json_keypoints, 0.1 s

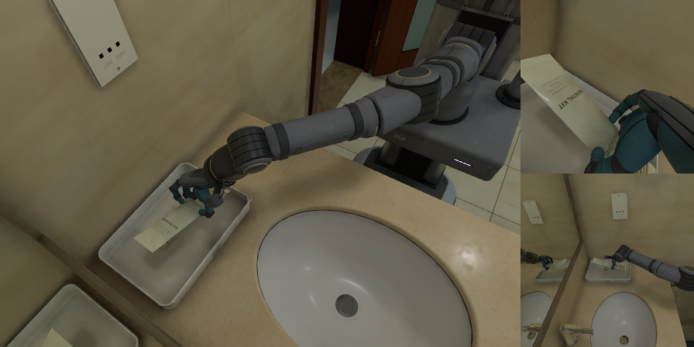R 656 -317 90, 36 1 -93, 3 -100 0, 24, tips 13 14 91, 14 64 92, 5 38 53. Camera 840 18 698, -45 -36 -82, -55 83 -6
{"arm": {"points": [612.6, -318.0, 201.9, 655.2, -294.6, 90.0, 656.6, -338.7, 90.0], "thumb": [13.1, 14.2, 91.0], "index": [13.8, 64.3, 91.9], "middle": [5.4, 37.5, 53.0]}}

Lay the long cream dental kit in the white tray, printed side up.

{"arm": {"points": [616.0, -316.2, 200.9, 660.1, -301.8, 89.3, 660.3, -330.9, 89.4], "thumb": [13.8, 20.3, 89.6], "index": [14.5, 58.4, 90.4], "middle": [5.4, 37.8, 53.4]}}
